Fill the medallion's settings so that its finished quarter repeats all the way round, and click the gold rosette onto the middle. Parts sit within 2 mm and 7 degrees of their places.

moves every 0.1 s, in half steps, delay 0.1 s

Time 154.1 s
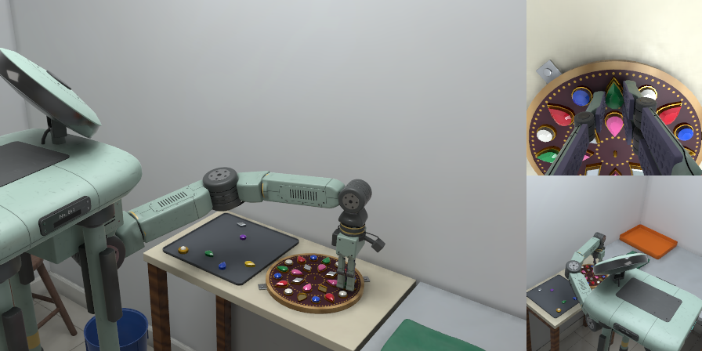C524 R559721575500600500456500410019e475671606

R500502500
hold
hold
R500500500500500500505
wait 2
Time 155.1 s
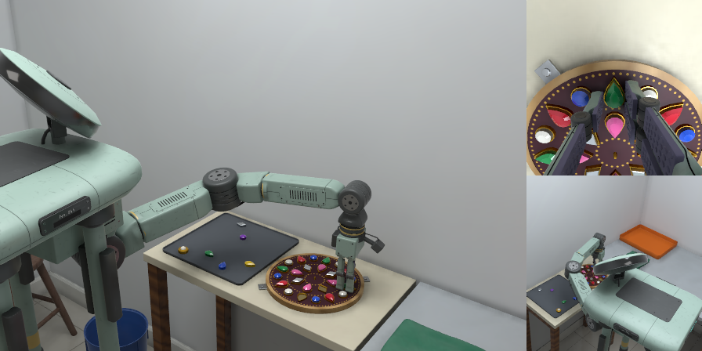C524 R559721575500600500456500410024e475671606

R467468539500498500500
R448482565500496500500
R435488578500496500500
R429492586500496500500
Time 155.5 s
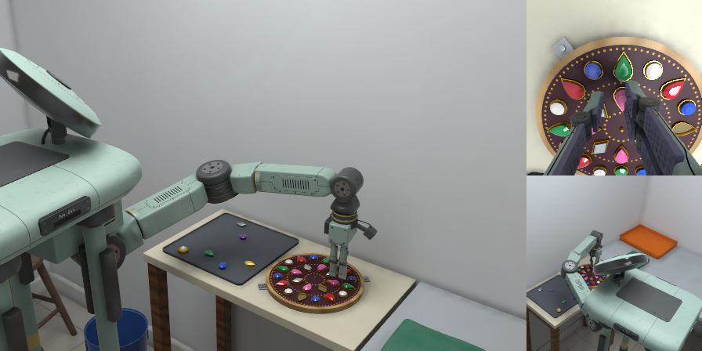C524 R555715580500600500457500410024e469667613

R428494588499496502500
R428498588499496502500
R426498587499496502500e421508559
R425498589499496502500
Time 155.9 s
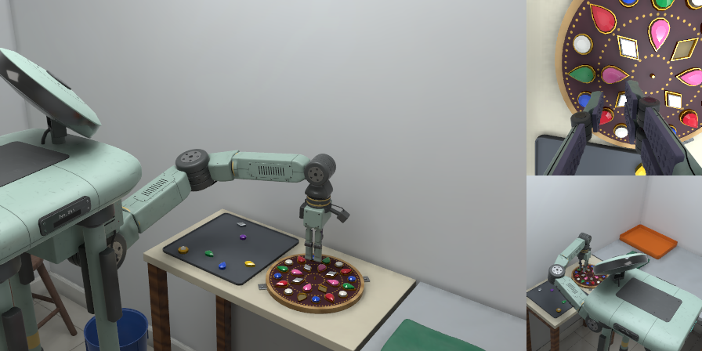C524 R538713600501600500460500409024e453666629

R428500588499496502500
R427500590500496500500
R425500589500496500500
R426500587501496503500
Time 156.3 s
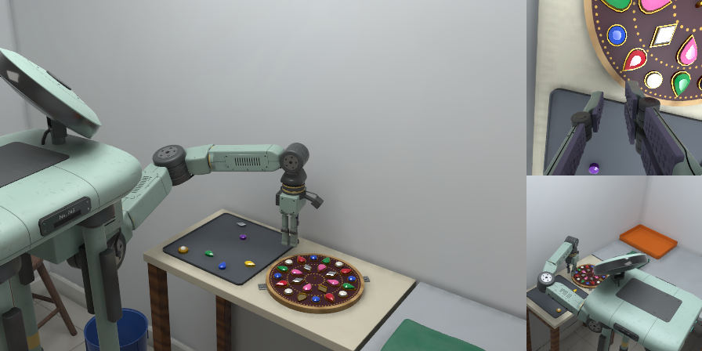C524 R522713619501600500462500407024e435667639

R429502586501496503500
R428502588499496502500
R425504589500496500500
R426506587500494500500
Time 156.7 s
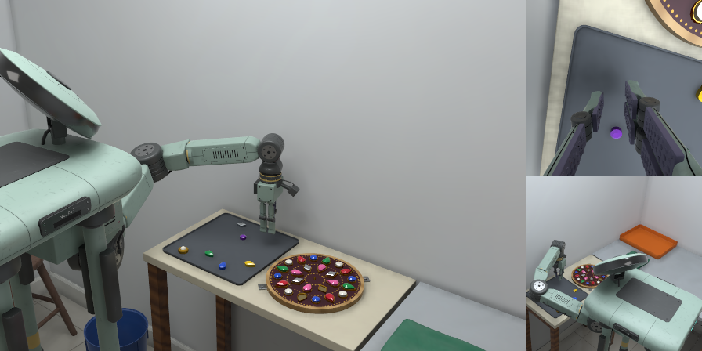C524 R506713638500600500465500406024e418668644

R428508588
R434510580501496503500
R445514565
R463518546502498501500
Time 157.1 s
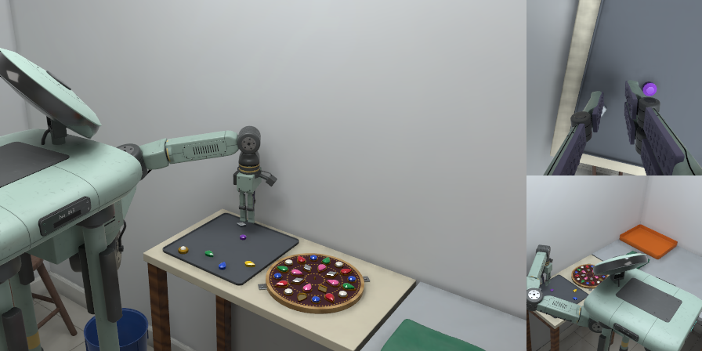C524 R491714656500600499468500405024e403670646

R484520521
R495518504
hold
hold
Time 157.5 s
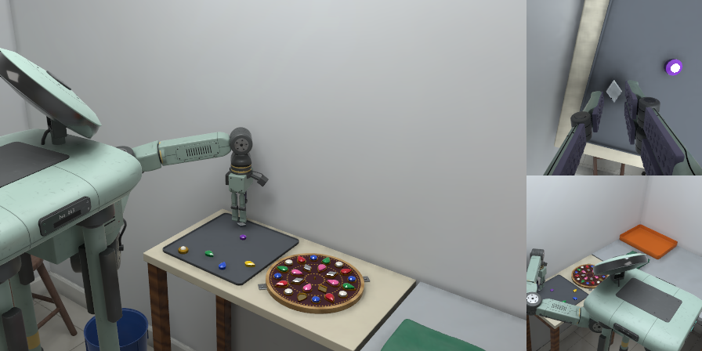C524 R486718662500600500469500405024e398673647

hold
R503514499500498500503
R503526499
R502528501
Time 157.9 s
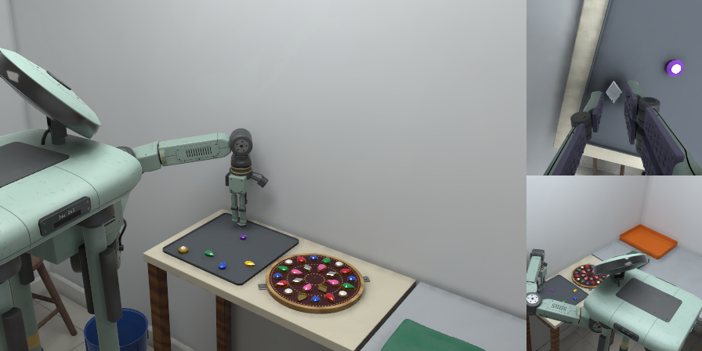C524 R486720661500600500469500405025e398673647

R500520500
hold
hold
hold
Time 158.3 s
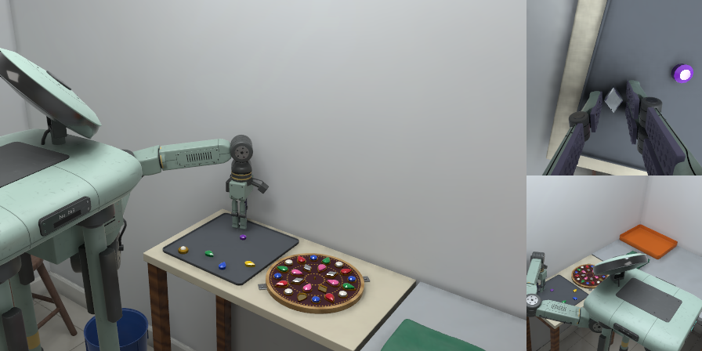C524 R486724661500600500470500405027e398675647

hold
R500500500500500500487
hold
hold
hold
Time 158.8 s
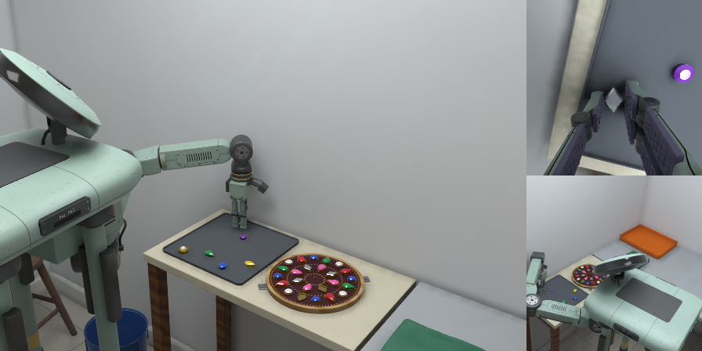C524 R486724661500600500470500405021e398675647

hold
hold
R500496500
R500480500
R502464497500502500500
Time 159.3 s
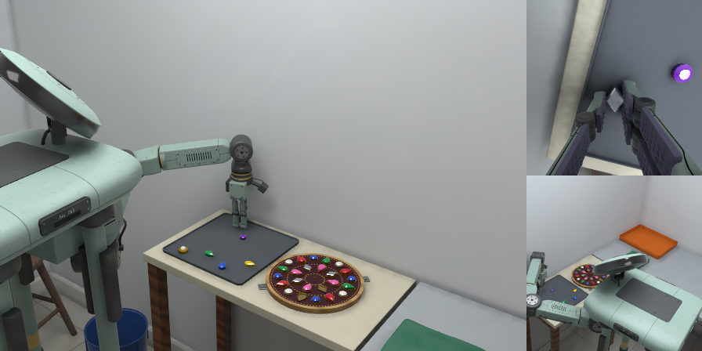C524 R486723661500600500470500405018e398675647

R516464475500508500500
R533472450500516500500e531492499
R547480428500522500500
R554484416500526500500
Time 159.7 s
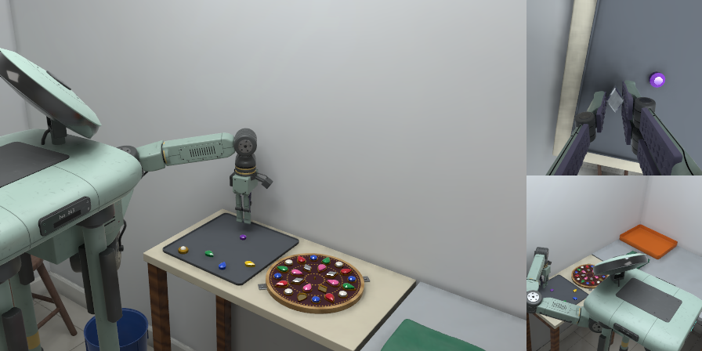C524 R490717656500600500464500407018e401672647

R557488411500526500500
R557490411500526500500
R558492409498528499500
R557492411498528499500
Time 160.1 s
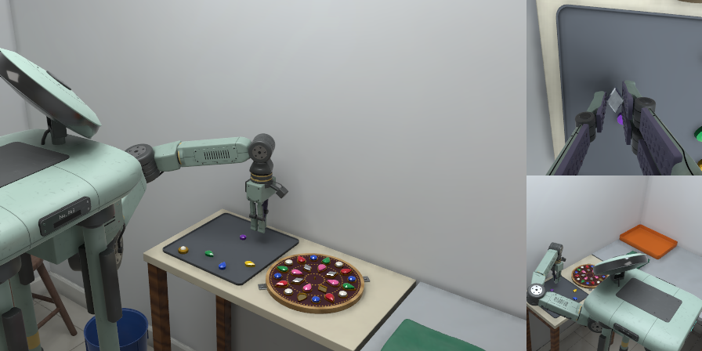C524 R503714635500600501445501416018e413670646

R558494409500526500500
R557496411500526500500
R558498409498526499500
R557498411498526499500
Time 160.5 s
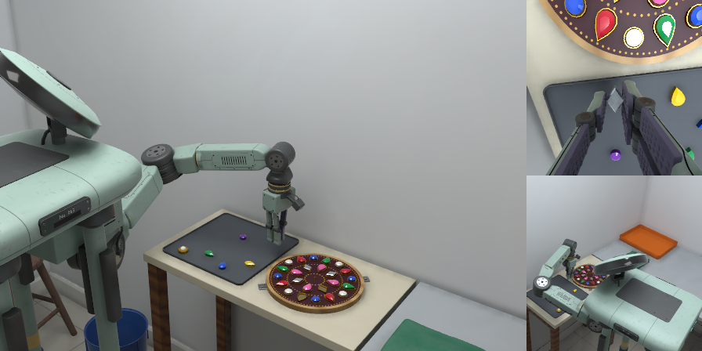C524 R515713616500600500429500429018e428668642

R557498411500526500500
R557498411500526500500
R558500409500528500500
R556502412499526497500
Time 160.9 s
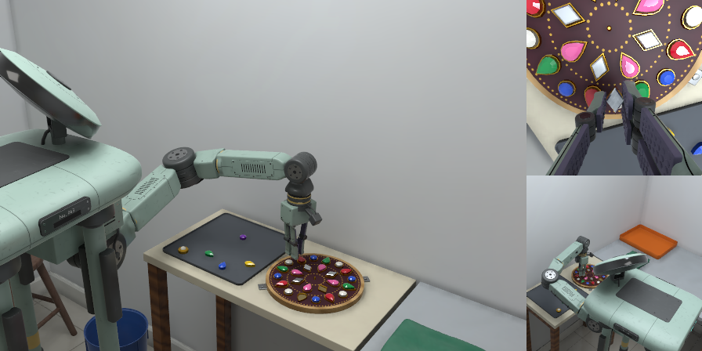C524 R528712597499600500417499444018e445667634

R557504411499526497500
R556506412499526497500
R547512425500522500500
R535516442500518500500
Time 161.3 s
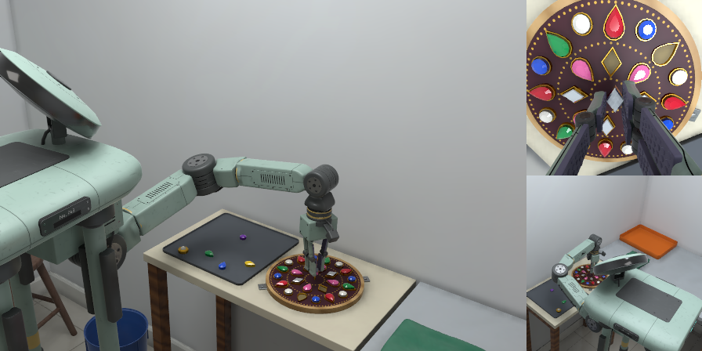C524 R540713578500600500408500461018e460668623

R520520468
R508520491499504497500
R500514500
R499506502
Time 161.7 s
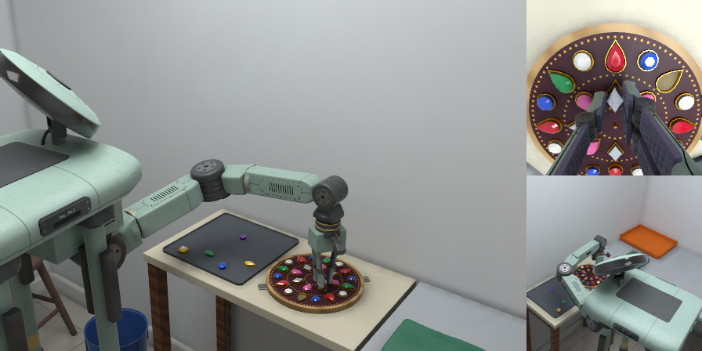C524 R543717572500600500406500467018e466669617

hold
hold
R499510502
R499518502
R499518502
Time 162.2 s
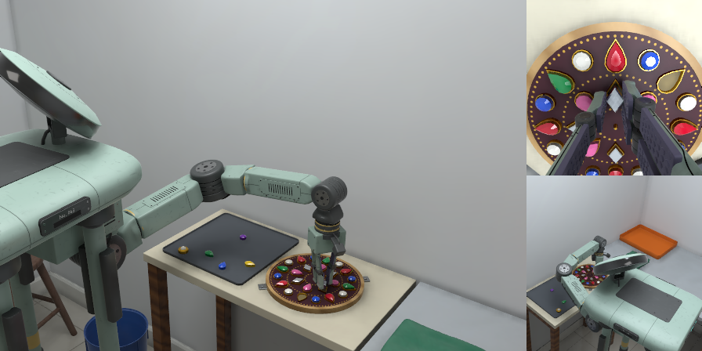C524 R543718572501600500406500467018e466670618

R500512500
hold
hold
hold
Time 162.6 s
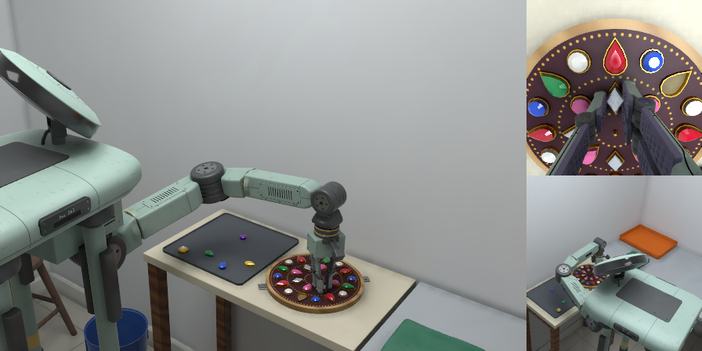C524 R543721573500600500406500467018e466672619

R500500500500498500510
R500500500500498500507
hold
hold
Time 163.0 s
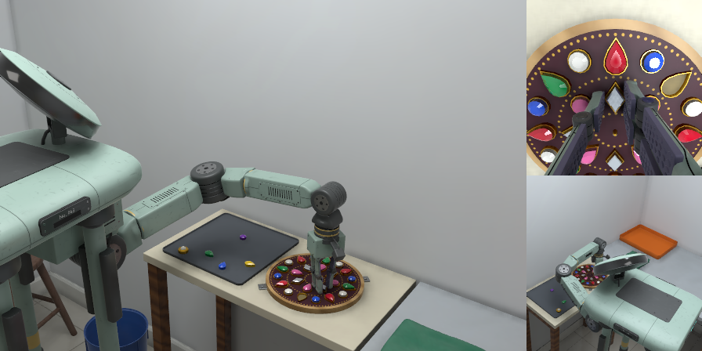C524 R543721573500600500406500466025e466671619

R500490500
R500472500
R486464508500498500500
R460468521500494500500e471490527
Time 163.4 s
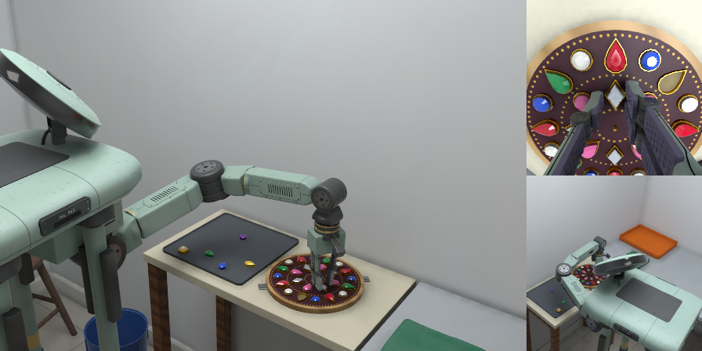C524 R543718573501600500406500466025e466670618

R436480537500490500500
R422488545499486502500
R414492550499484502500
R412494551499486502500
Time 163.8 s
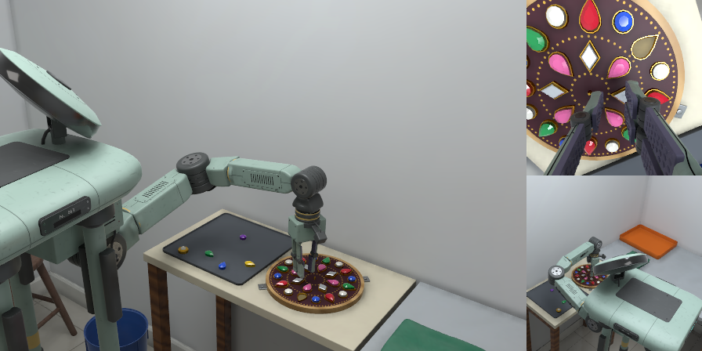C524 R529713581501600500409501459025e456668627

R409498552501486503500
R406498553501484503500
R409498552499484502500
R410500550499484502500
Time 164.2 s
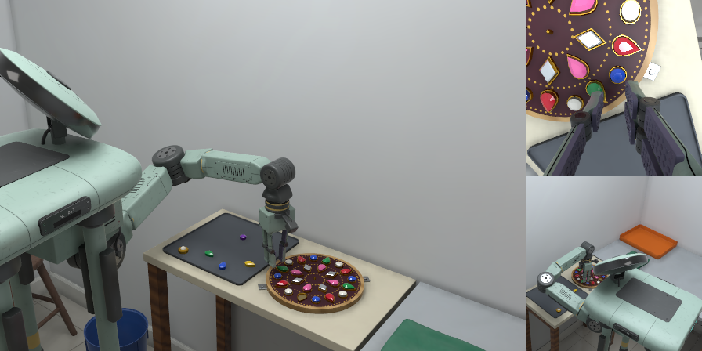C524 R510713592501600500414501449025e437668638

R412502551499486502500e397492527
R410502550501486503500e391478519
R409502552501484503500e389486513
R409504552499484502500e389502509
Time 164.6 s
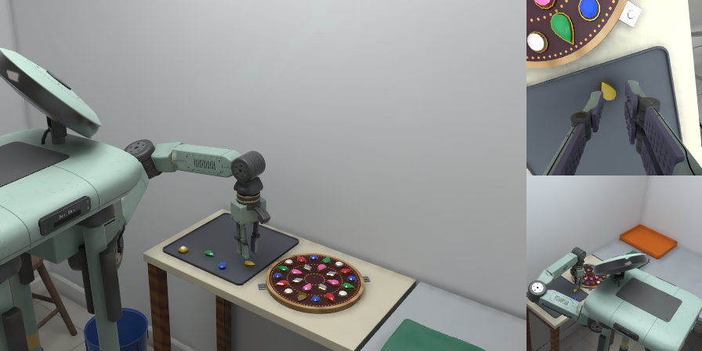C524 R493713601501600500419501441025e415666644

R411506553499486502500e390512504
R412506551499486502500e393518499
R416510547500486500500
R430514539502488501500
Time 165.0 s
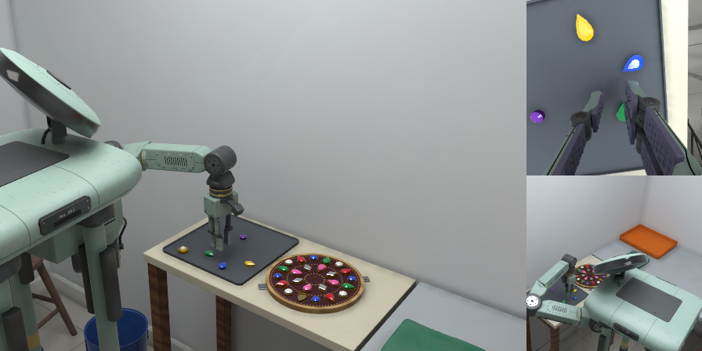C524 R474714612501600500426500433025e391668645

R455518527501492503500
R481522513
R496518503
R501510498
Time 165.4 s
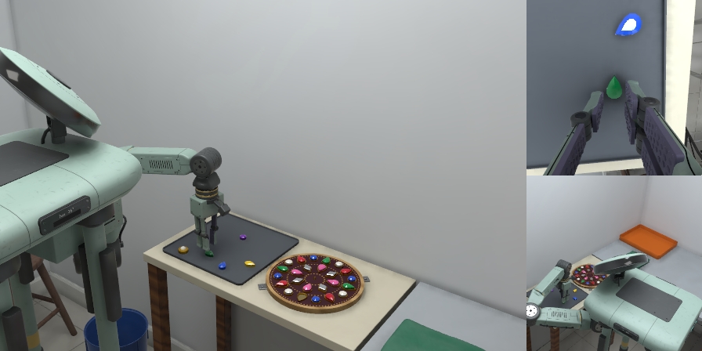C524 R464718618500600500430500428025e378672644

hold
R500500500
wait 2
R500514500500500500503
R500526500
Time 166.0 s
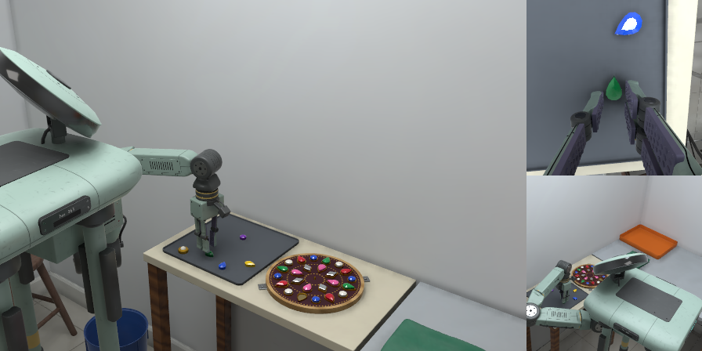C524 R464719618500600500430500428025e379672644

R500526500
R500518500
hold
hold
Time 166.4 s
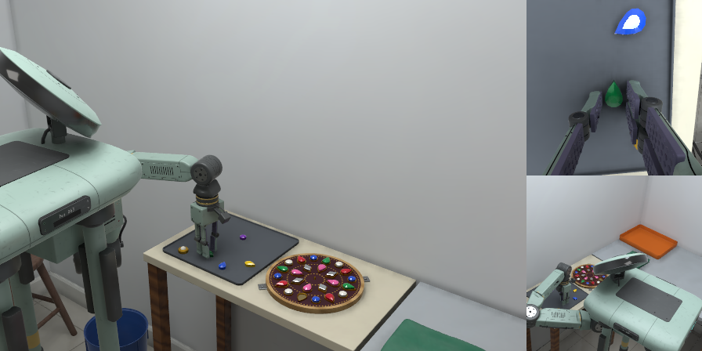C524 R464723618500600500430500428028e378674644

R500500500
hold
R500500500500500500488
hold
hold
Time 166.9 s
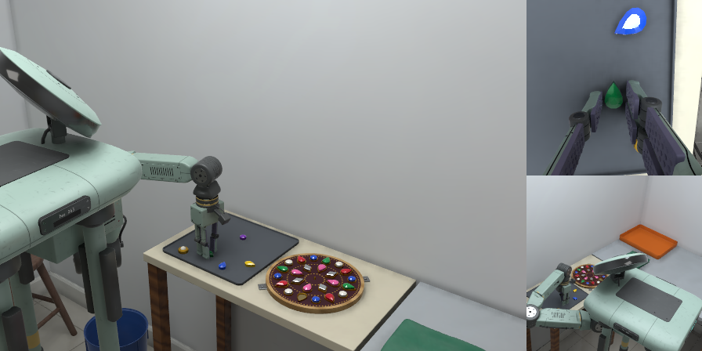C524 R464724618500600500430500428027e378675644

hold
R500498500
R500482500
R504464497500504500500
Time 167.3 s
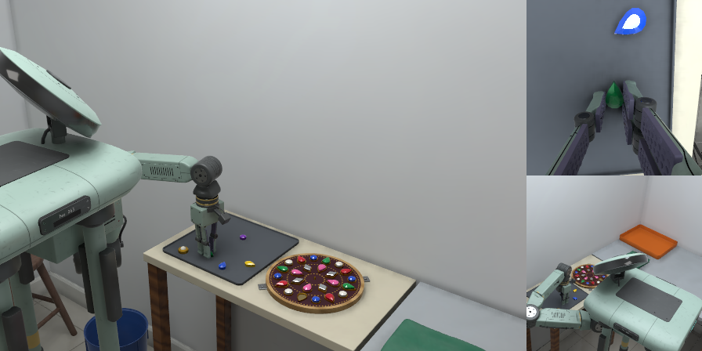C524 R464724618500600500430500428019e378675644

R520462484500516500500
R542470466500528500500
R560480451500536500500
R569484442500538500500
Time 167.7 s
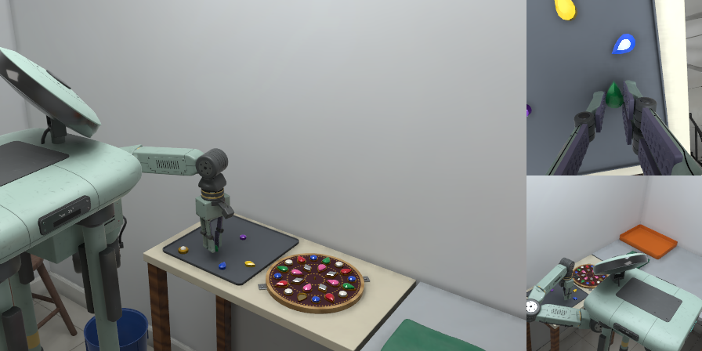C524 R468717614500600500423500436019e385671645

R574488438500538500500
R575490436498538499500
R574492438499538497500
R573494440499536497500
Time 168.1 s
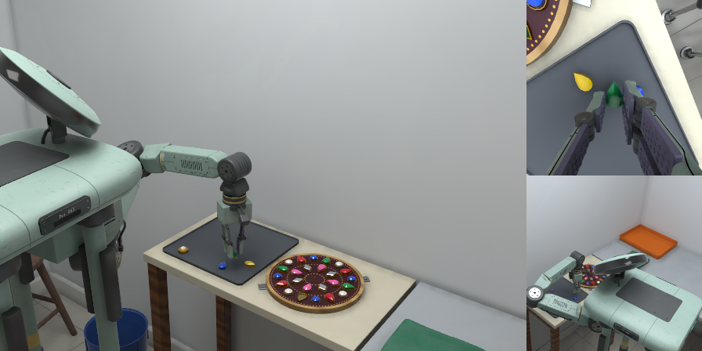C524 R485714600499600500407499463019e407668646

R574494438500538500500
R573496440500536500500
R576496437499538497500
R573498440499536497500
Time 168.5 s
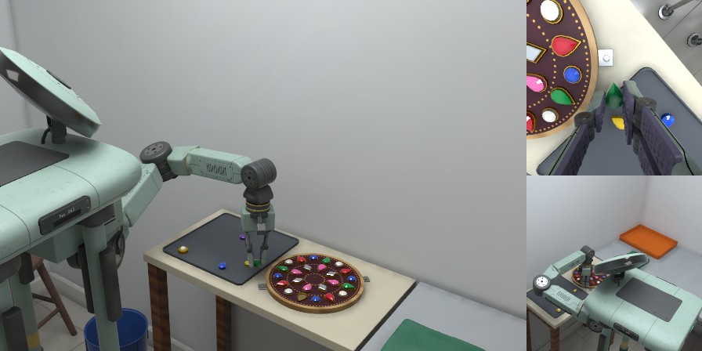C524 R501712587499600500401499490019e428666641

R573500440501536498500
R576500437501538498500
R573504440501538498500
R571506439498538499500
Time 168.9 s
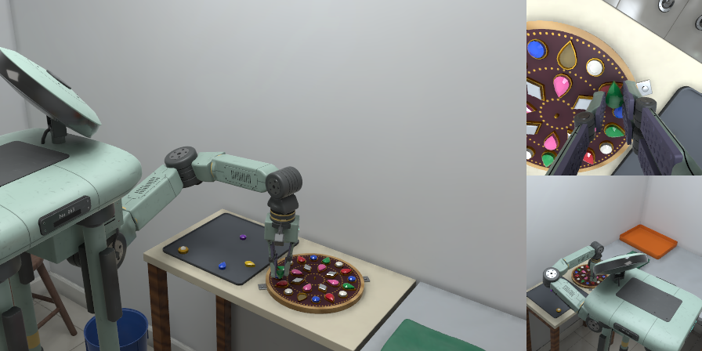C524 R515712576500600500401499514019e447666633

R560512451498536499500
R548518460499534497500
R526522478501522498500
R507520495
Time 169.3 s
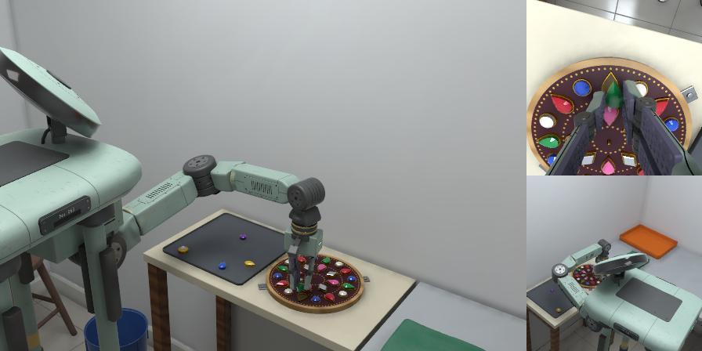C524 R529715564500600500409500542019e461668623

R501512503
R499504502498500499500
hold
R500500500
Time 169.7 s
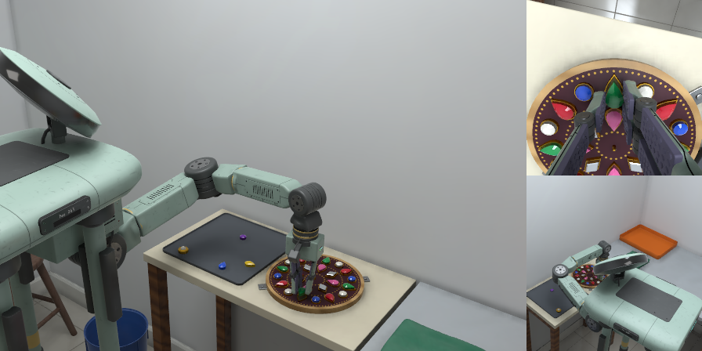C524 R529718564500600500410500543019e462670623

R500502500
R500510500
R500516500500502500500
R500518500
R500514500
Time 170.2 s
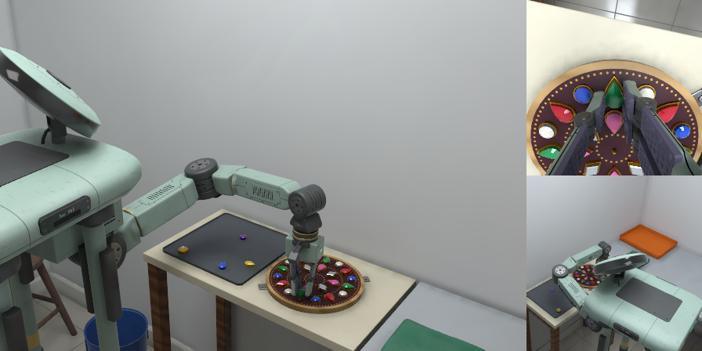C524 R529719564500600500410500544019e462671623

hold
hold
hold
R500500500500500500510
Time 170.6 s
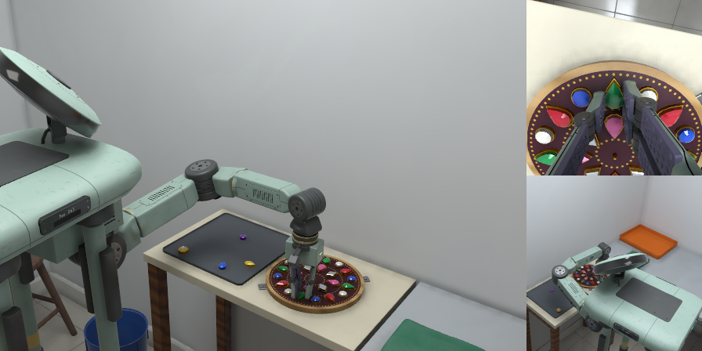C524 R529721564500600500410500544019e462672623

R500500500500500500507
hold
hold
R500490500
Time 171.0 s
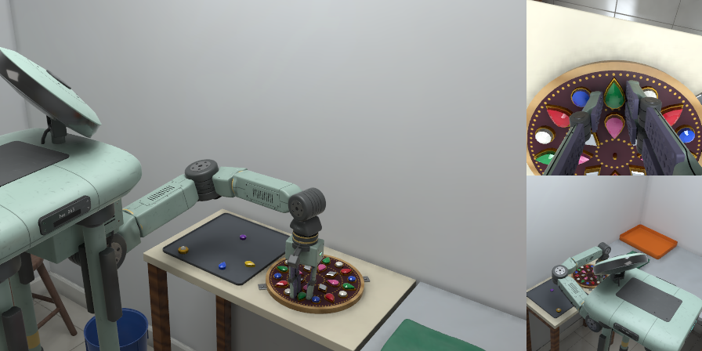C524 R529721564500600500410500544026e462672623

R500472500
R485464510500502500500e489492508
R458468529500508500500
R433480550500514500500
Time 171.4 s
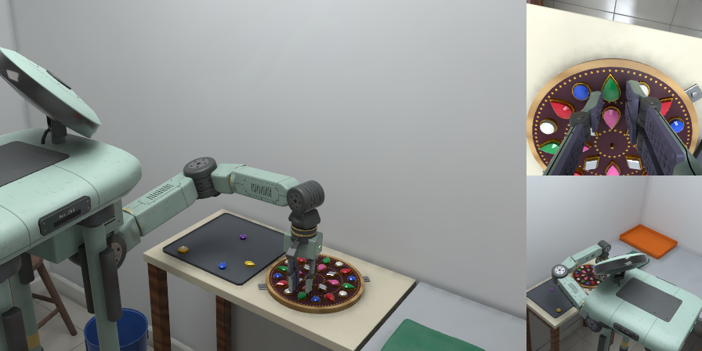C524 R527716565500600500411500545026e461670623

R417486559500518500500e416482556
R407492563500518500500e400472556
R404496565502518501500e394484553
R404498565501518503500
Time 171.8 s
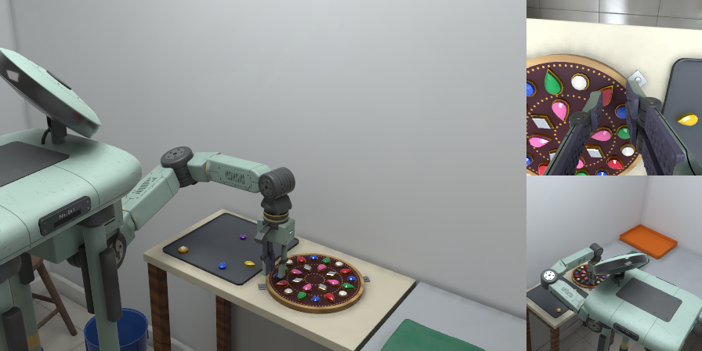C524 R509713578501600500417501556026e444667635

R403498567499520502500
R404498568499520502500e378492533
R403500567501520503500e372488524
R406500564501518503500e378502516
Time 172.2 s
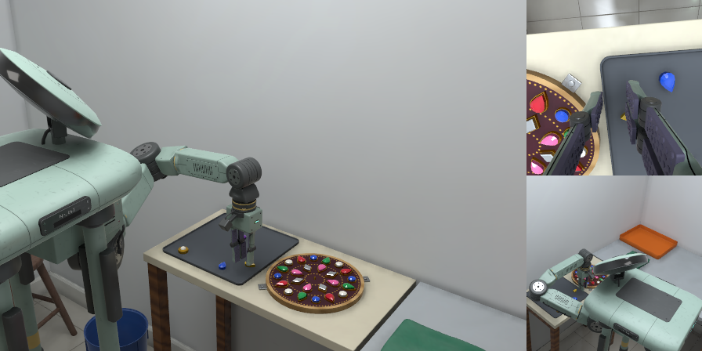C524 R488713592501600500426501567026e420668644

R405502566499518502500e369498504
R404502568499518502500e365500495
R404504565501518503500e368504486
R404506565502520501500e368506474
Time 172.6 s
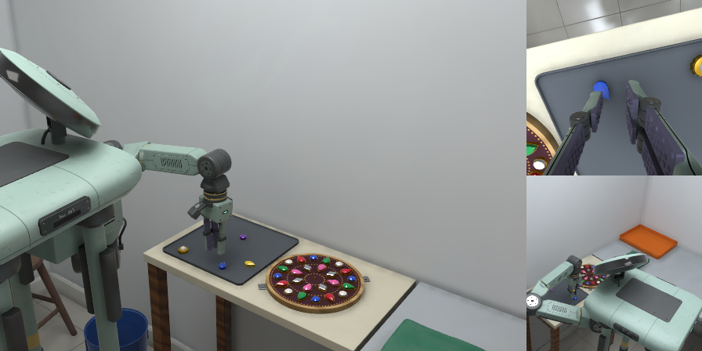C524 R468713605501600500435501576026e392668645

R405508566502520501500e366500461
R414510559499516502500e385500456
R429514549499514502500e410516463
R451518534501510503500e444522478
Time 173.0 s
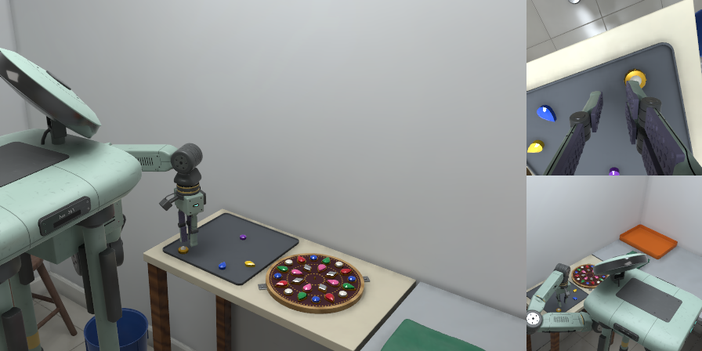C524 R449715618501600500446501584026e364669638

R477524517e477518492
R496518503
R503508499500500500500
hold
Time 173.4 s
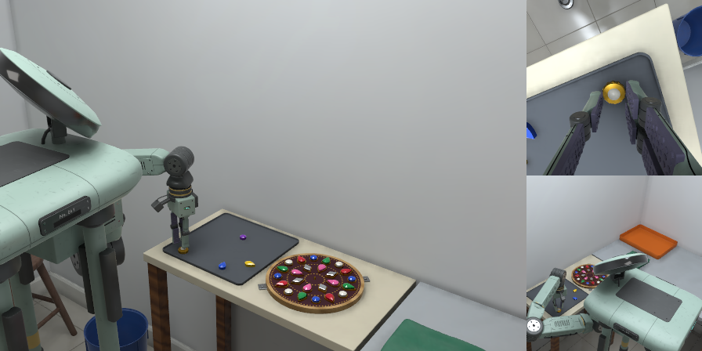C524 R445719621500600500449500586026e357673635

hold
R500500500
R500500500500500500508
hold
hold
